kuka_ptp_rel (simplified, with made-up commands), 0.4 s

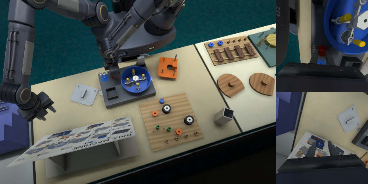R joints 28 30 -5 78 -16 63 -56, 454 -501 183, 0 0 -100, -49 87 0, 41. L joints -48 64 15 97 -36 43 -1, 268 -176 67, 0 0 -100, 100 1 0, 24. Torso joints 511. Base. Camera 781 -186 913, -40 11 -91, 27 96 0

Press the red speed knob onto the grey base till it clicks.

R: PTP_REL {A1 -0.07, A2 -0.23, A3 -0.02, A4 0.36, A5 -0.06, A6 -0.18, A7 0.10}
L: PTP_REL {A1 -0.29, A2 -2.38, A3 0.63, A4 0.63, A5 0.65, A6 1.52, A7 -0.08}
L: GRIP(0.1)
